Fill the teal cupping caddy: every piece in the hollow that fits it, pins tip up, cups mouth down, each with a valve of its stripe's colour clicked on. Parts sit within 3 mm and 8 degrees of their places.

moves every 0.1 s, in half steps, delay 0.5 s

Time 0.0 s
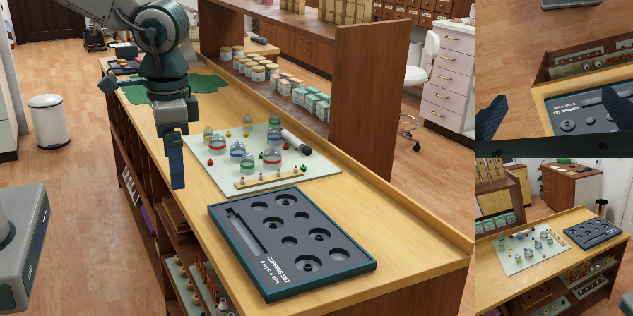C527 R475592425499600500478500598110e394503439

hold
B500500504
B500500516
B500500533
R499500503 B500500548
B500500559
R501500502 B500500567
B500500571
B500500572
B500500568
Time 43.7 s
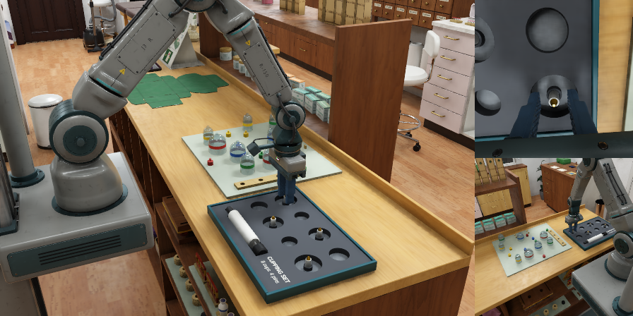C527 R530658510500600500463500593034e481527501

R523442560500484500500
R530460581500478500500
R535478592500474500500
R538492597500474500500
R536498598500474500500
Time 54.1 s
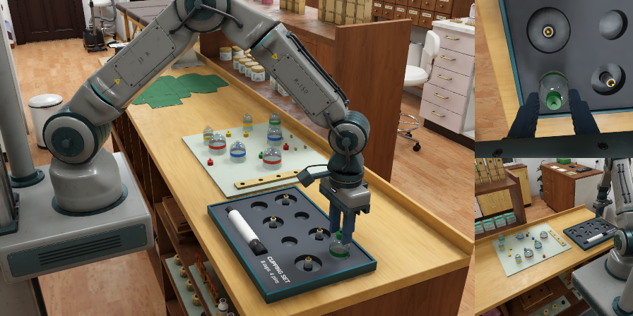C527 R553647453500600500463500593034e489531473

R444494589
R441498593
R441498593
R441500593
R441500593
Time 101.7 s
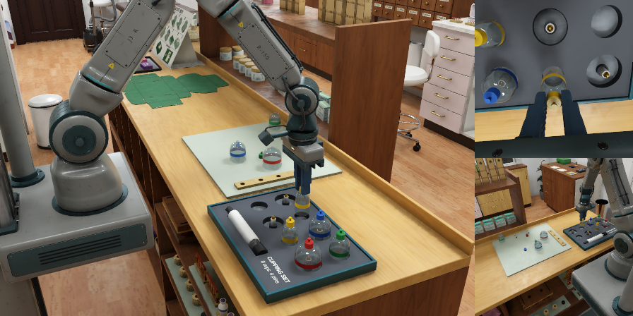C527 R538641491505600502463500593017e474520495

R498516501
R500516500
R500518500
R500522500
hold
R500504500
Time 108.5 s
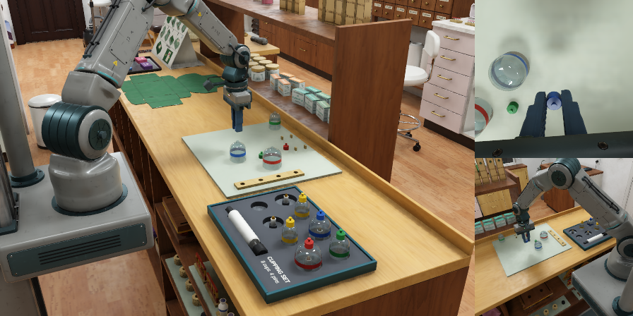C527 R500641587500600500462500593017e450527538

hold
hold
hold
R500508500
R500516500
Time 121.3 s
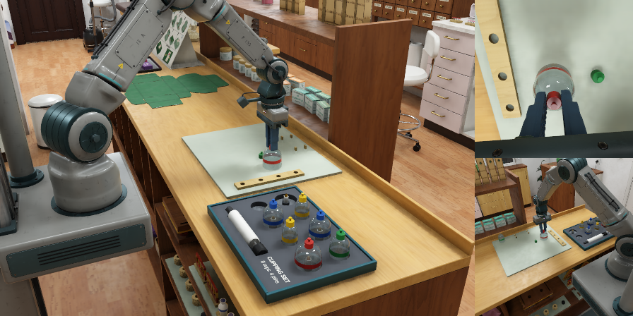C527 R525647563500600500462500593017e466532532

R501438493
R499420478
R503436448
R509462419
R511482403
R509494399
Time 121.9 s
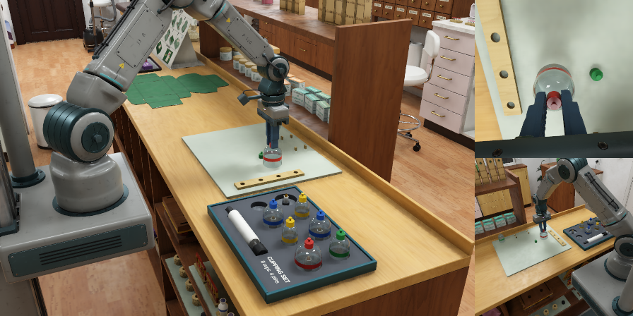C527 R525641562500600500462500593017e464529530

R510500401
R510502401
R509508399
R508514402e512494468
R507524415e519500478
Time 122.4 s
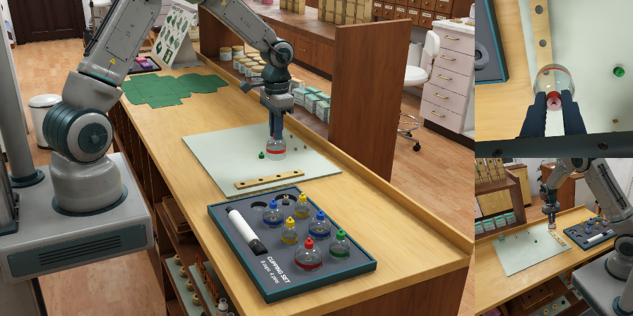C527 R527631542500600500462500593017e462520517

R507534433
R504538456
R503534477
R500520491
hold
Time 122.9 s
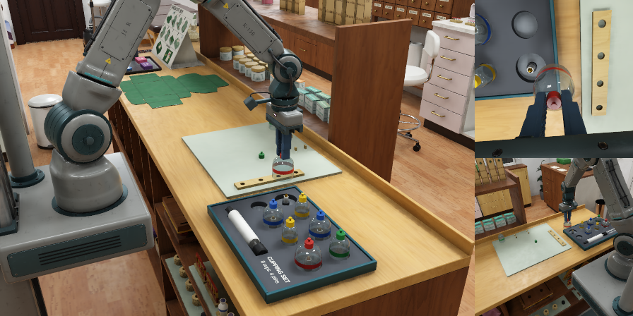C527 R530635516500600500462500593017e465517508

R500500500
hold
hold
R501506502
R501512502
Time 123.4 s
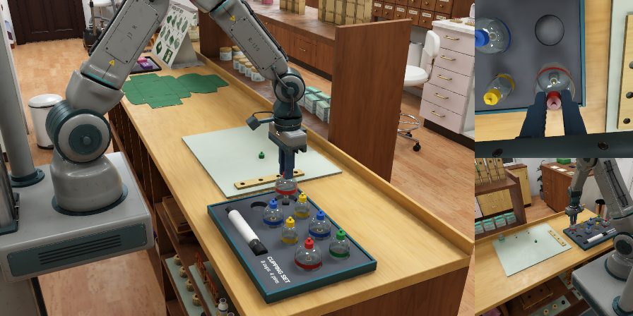C527 R530641510500600500462500593017e470519506

R501514502
R500514500
R498520501
R500522500
R500514500
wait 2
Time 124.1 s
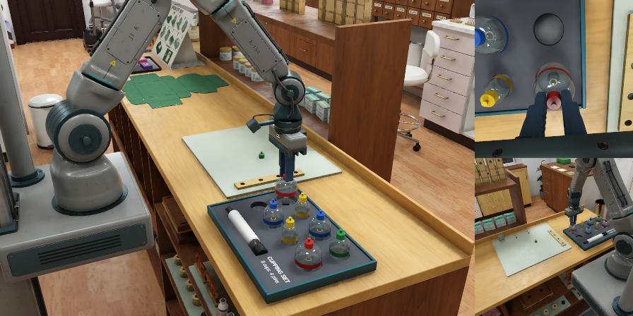C527 R530644510500600500462500593017e471521507

R500500500500500500517
hold
hold
hold
R500486500
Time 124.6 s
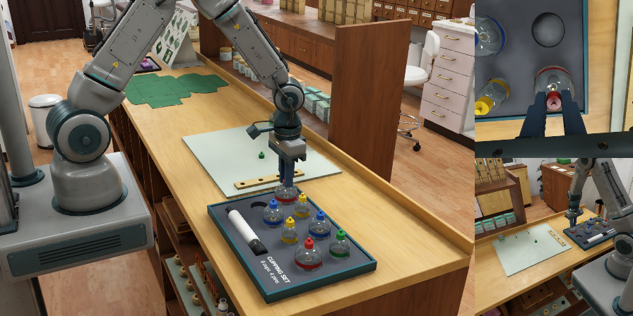C527 R530647510500600500462500593017e473522507

R500458500
R496442520501500497500
R491448552504500494500
R486466585505500491500
R483480602504500489500
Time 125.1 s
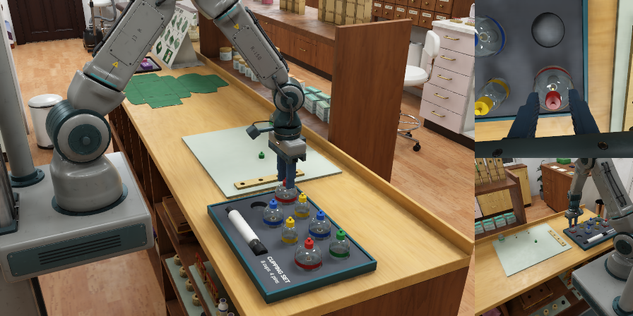C527 R530647510500600500462500593034e472522507

R481490608505500487500
R481494612507500486500
R481498612507500486500
R482500609507500486500
R482502609507500486500
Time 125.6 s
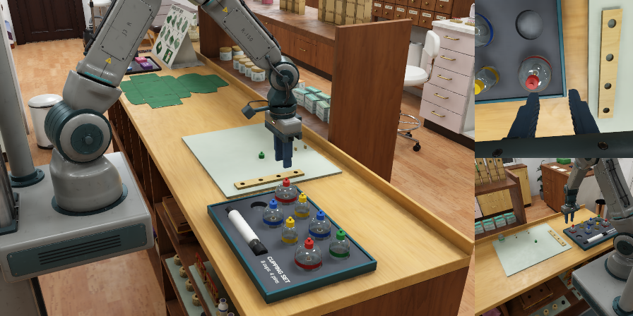C527 R528635523505600502462500593034e462516510

R482506609505500487500
R483514602505500487500
R484522591506500489500
R488526569505500491500
R493532543502500495500
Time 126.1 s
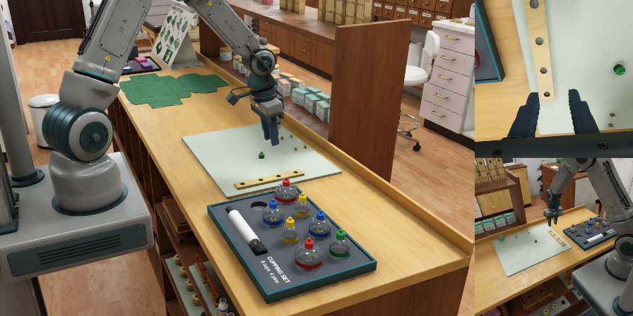C527 R523634553518598507463500593034e454517522

R496528520501500497500
R499514507
hold
hold
R499530498
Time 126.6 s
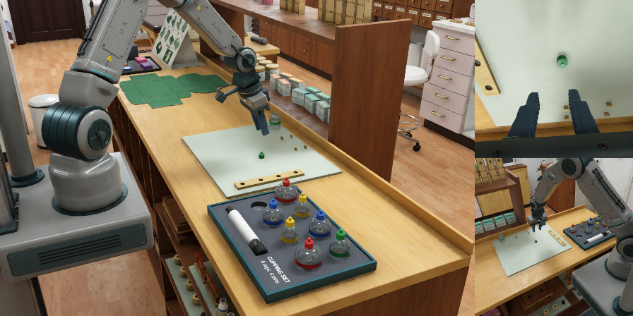C527 R519640576528596511463500593034e449524535

R499560498
R500572500
R500562500
R499546498
R499530498
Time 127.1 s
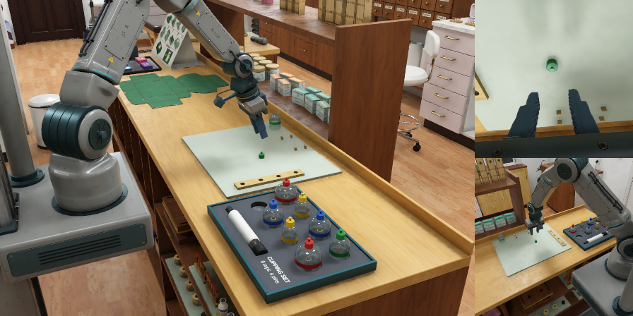C527 R519643578528595511463500593034e450526537

R500516500
R500504500
hold
hold
R500500500500500500466
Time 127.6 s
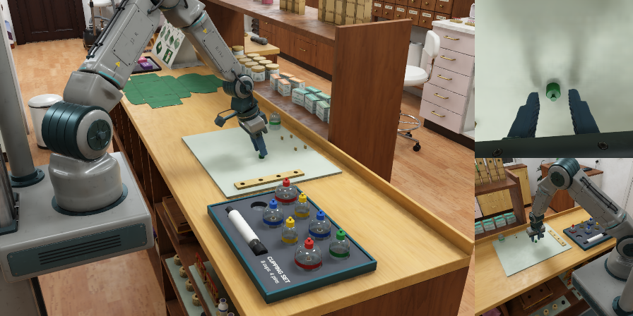C527 R518659578528595511463500593034e456534542

hold
hold
hold
R500486500
R500460500
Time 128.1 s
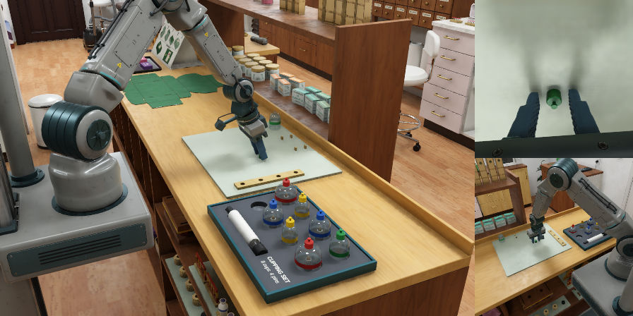C527 R518660578528595511463500593034e456535542

R503438512500498500500e471472489
R506428528
R513434551500496500500
R518448573500492500500
R525464588500490500500
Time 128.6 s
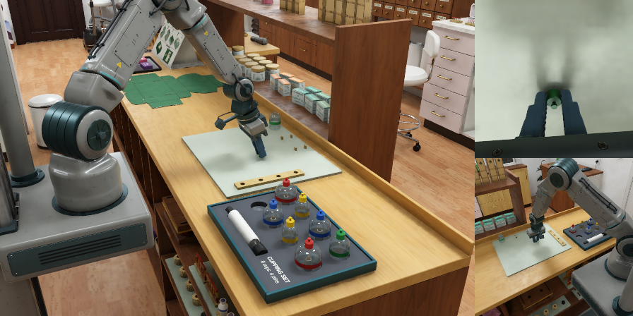C527 R518656578528595511463500593017e455532541

R526478596500490500500
R525488598500490500500
R524494597502490499500
R524500597502490499500
R525502598502488499500
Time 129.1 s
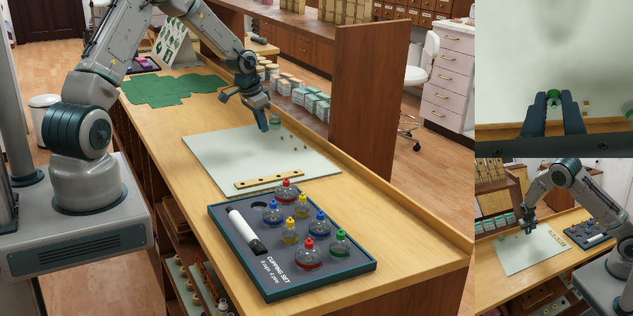C527 R522641593527595513458500591017e451532543

R524504595502488499500
R521506585502490499500
R519510566502494499500
R514512549502496499500
R508510532
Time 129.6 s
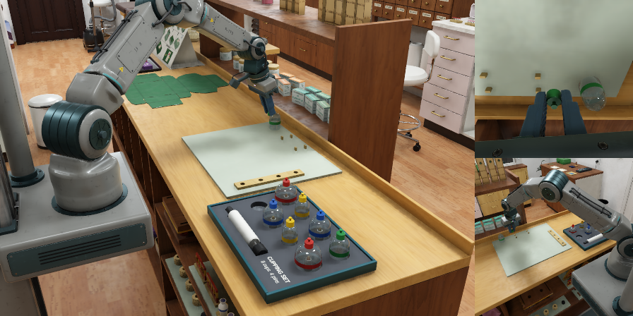C527 R529640620526595515449500586017e457549553

R504504514500498500500
hold
hold
hold
hold
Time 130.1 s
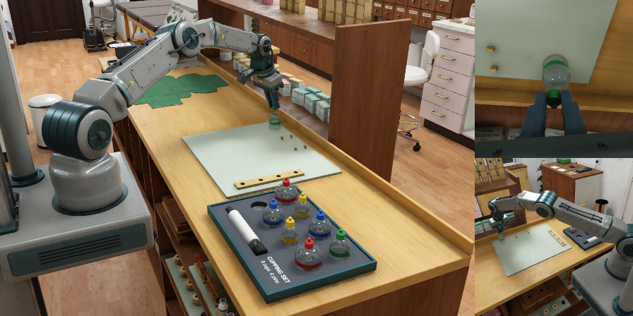C527 R533642636525595517445500583017e464570559

R499506498
R499512498
R498516501
R500518500
R500520500
R499520498
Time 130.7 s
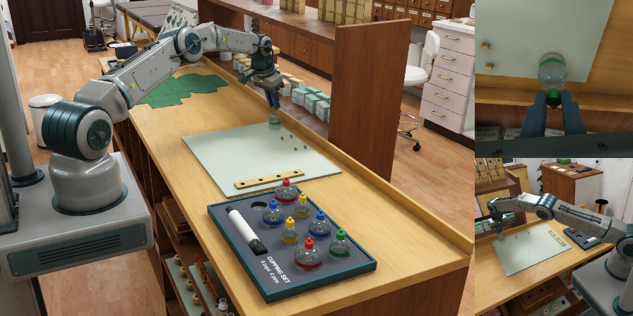C527 R533642637525595517444500583017e465571559

R499526498500500500500
R499532498
R499534498
hold
hold
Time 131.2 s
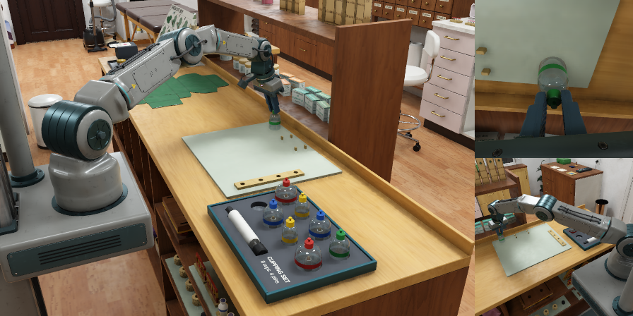C527 R533646636526595517444500583017e464572559

R500504500
R499472498
R499432494
R498406481
R494436452500502500500
R490474425500504500500
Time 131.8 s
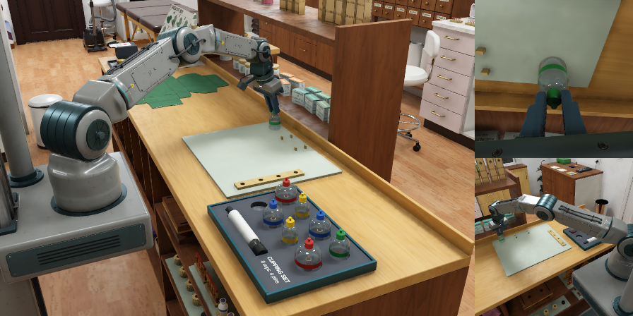C527 R533646636527595518444500583017e464571559

R486490403500506500500
R483494391e465408457
R482500387498504501500e470420454
R482500387498506501500
R483500387498506501500
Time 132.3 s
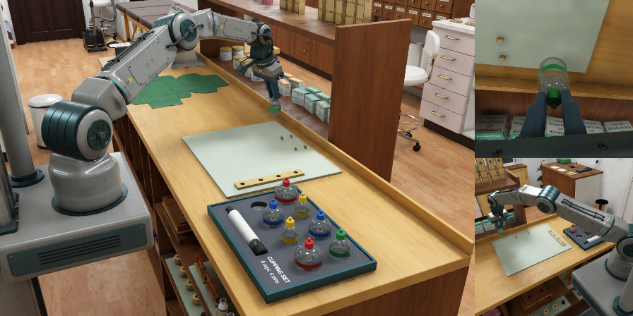C527 R533632632525595517444500583017e462559556

R485500386498506501500
R484500388498506501500
R483500387498506501500
R483500387498506501500
R484500388500506500500
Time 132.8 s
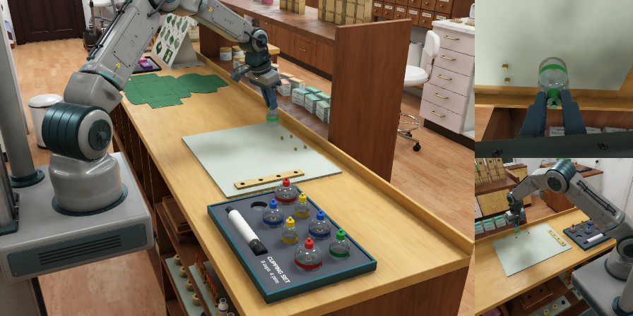C527 R528631601527595516449500586017e453531540

R482500389500506500500
R483500387
R483500387498504501500
R484500388498506501500
R482502389498506501500
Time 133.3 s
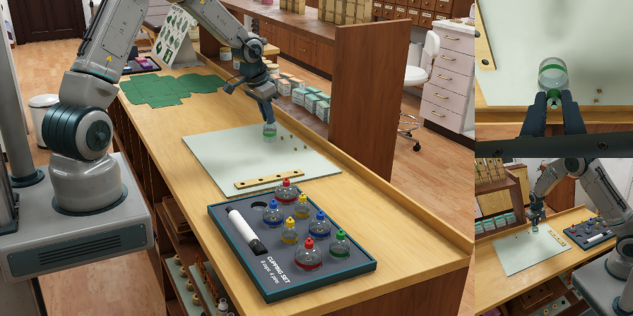C527 R524631573527595514453500588017e451520527

R482502387500506500500
R483506387501506502500
R484510388499506503500
R484518397498504501500
R485524410500504500500
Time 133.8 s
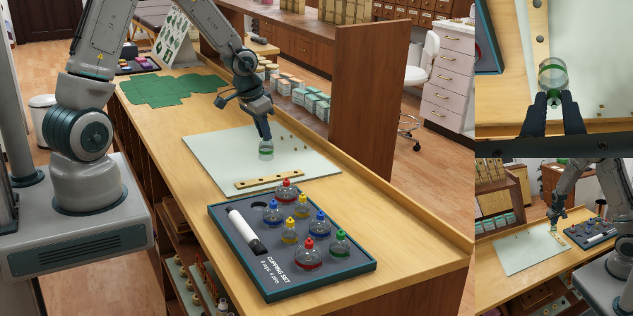C527 R519631540528595513457500590017e448509507

R492532433500504500500
R495538460
R496530482
hold
hold
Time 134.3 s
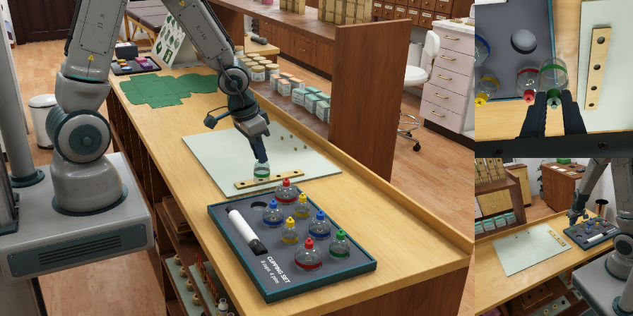C527 R515633513528595512461500592017e448506494

hold
hold
R502500499
R500502500
R499508498
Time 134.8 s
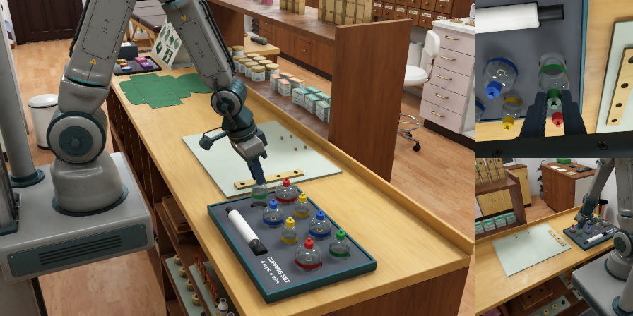C527 R513640503528595512463500593017e455508487

R499514498
R499516498
R498516501
R500520500
R500520500
R500512500
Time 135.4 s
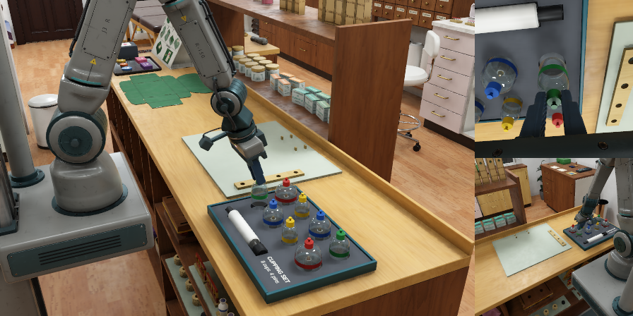C527 R513641503528595512463500593017e456508487

hold
hold
hold
R502500499500500500540
R500500500500500500540
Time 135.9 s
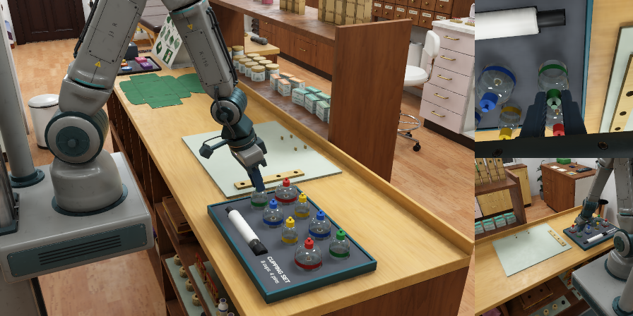C527 R513646503528595512463500593017e461510485

R500500500500500500529
hold
R500492500
R497466503
R494440511
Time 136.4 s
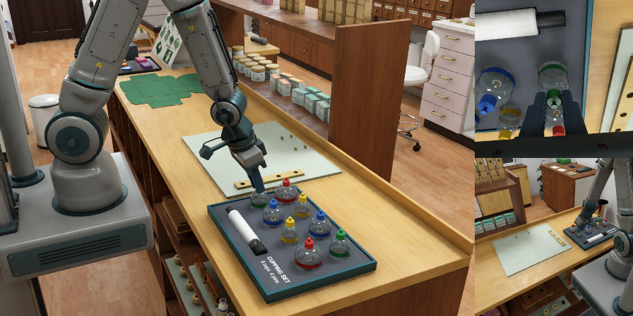C527 R513646503528595512463500593047e462511485

R486428526499500503500
R479428540498500505500
R468438561496500511500
R457450579495500513500
R452468592493500514500
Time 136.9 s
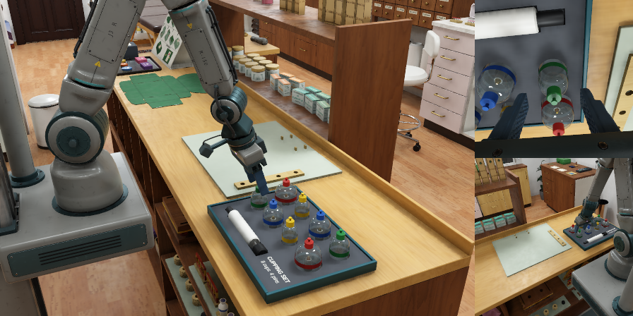C527 R513643503528595512463500593060e458509486

R448484598494500516500
R447494601494500516500
R445498602494500516500
R445500600495500518500
R446502597495500518500
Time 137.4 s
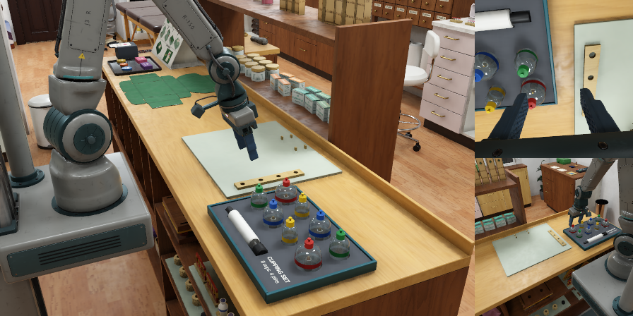C527 R504625519521597509463500593060e436503494

R453502585495500513500
R463500568498500510500
R480500538
hold
R500500500
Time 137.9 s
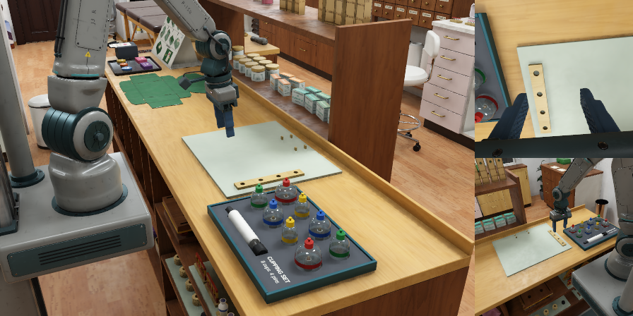C527 R490624545506600502463500593060e437505505

hold
hold
hold
hold
hold
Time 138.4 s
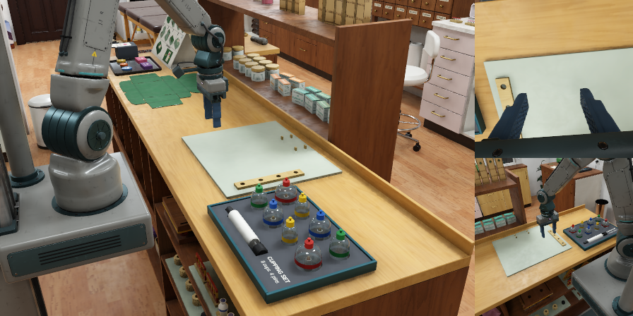C527 R483624557500600500463500593060e437507510

hold
hold
hold
hold
hold
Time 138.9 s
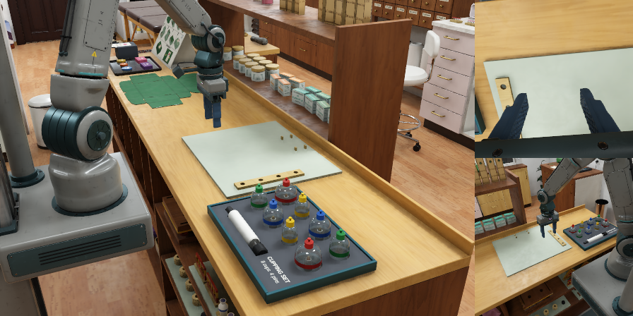C527 R483624557500600500463500593060e437507510

hold
hold
hold
hold
hold
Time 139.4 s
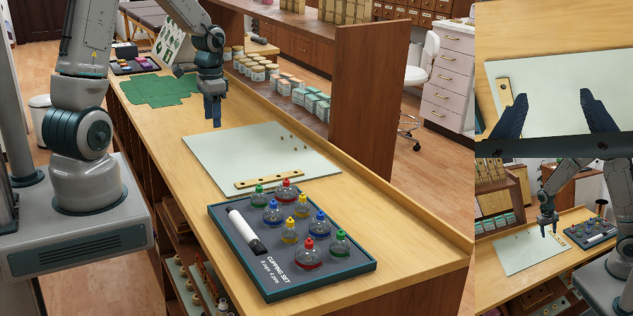C527 R483624557500600500463500593060e437507510

done
